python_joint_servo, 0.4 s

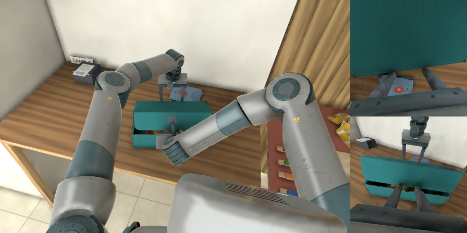R joints 110 -12 -122 109 -138 72 126, 606 190 126, 78 22 -58, 27 -96 0, 44. L joints 96 20 -110 49 99 -72 43, 843 254 82, 17 4 -99, -27 96 0, 90. Torso joints 648. Base. Camera -14 57 840, 70 14 -70, 23 -97 3
right.servo_j([1.918, -0.201, -2.127, 1.903, -2.417, 1.259, 2.195])
right.gripper.move(0.044)
left.servo_j([1.667, 0.352, -1.925, 0.847, 1.734, -1.262, 0.751])
left.gripper.move(0.090)
torso.move(0.648)
base.move(0.000, 0.000, 0.000)

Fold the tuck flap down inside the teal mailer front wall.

right.servo_j([1.929, -0.182, -2.098, 1.859, -2.303, 1.182, 2.099])
